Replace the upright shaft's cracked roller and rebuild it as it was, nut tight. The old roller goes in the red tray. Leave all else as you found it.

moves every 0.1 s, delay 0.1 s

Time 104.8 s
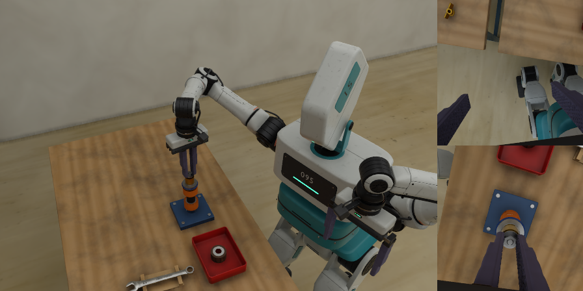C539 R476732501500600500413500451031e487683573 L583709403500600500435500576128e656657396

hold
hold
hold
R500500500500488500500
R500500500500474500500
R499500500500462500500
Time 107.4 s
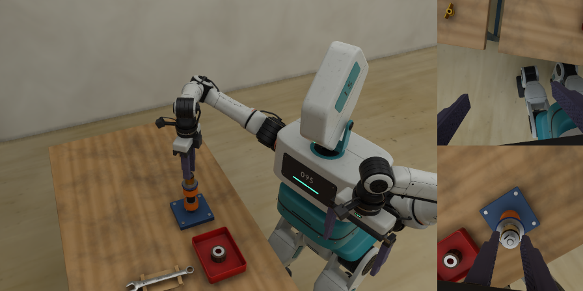C539 R476732501499600500530500595033e483691571 L583710403500600500435500576128e656657396

R500500500500448500500e500500500
R500500500500448500500
R500500500500449500500
R500500500500458500500
R500500500500469500500
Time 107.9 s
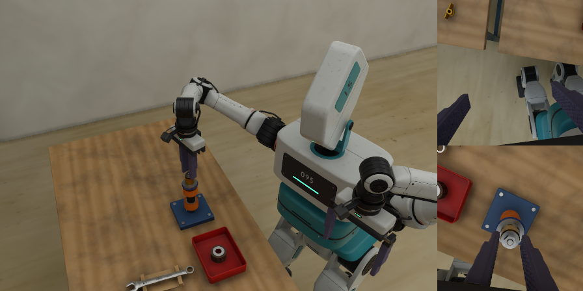C539 R476732501500600500430500572033e482692571 L583709403500600500435500576128e656657396

R500500500500483500500
hold
hold
R500500500501500500475
hold
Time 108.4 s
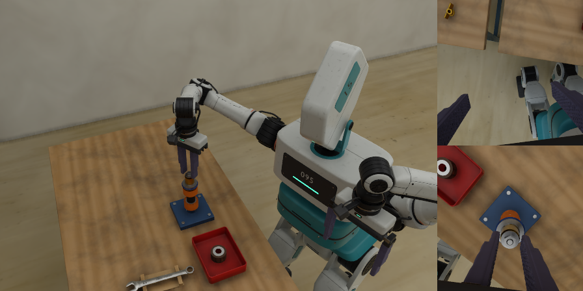C539 R476732501500600500417500555033e481693570 L583709403500600500435500576128e656657396

R500500500500500500500
hold
hold
hold
R500500500500502500500
